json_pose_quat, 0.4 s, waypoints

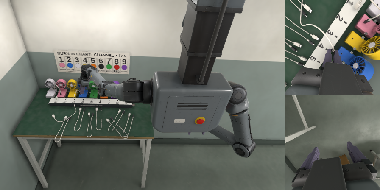R 220 -235 26, 0 0 -100, 0 -100 0, 94. L 575 635 111, -11 29 -95, 92 39 2, 11. Base. Camera -706 292 1133, 77 -9 -63, -6 -100 7
{"right": {"position": [0.220, -0.235, 0.026], "rotation": [0.000, -1.000, 0.000, -0.001], "gripper": 0.094}, "left": {"position": [0.575, 0.635, 0.111], "rotation": [0.126, -0.544, -0.824, -0.093], "gripper": 0.011}, "base": [0.000, 0.000, 0.000]}

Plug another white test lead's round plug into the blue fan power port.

{"right": {"position": [0.219, -0.235, 0.026]}, "left": {"position": [0.581, 0.631, 0.109], "rotation": [0.118, -0.643, -0.745, -0.130], "gripper": 0.000}}
